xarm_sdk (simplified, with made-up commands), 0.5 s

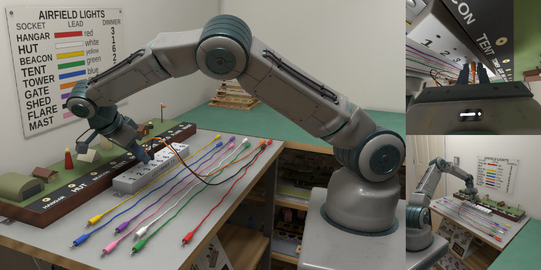R 598 5 53, -33 -53 -78, 85 -52 0, 20. Base. Camera 138 847 426, 31 -90 -31, -94 -33 0
arm.set_servo_cartesian([598.3, 5.3, 53.0, -179.8, 38.5, 58.8])
arm.set_gripper_position(157)
base.move(0.0, 0.0, 0.0)

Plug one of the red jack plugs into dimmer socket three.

arm.set_servo_cartesian([592.9, 40.0, 118.5, -180.1, 27.8, 61.9])
base.move(0.2, 0.0, 0.0)
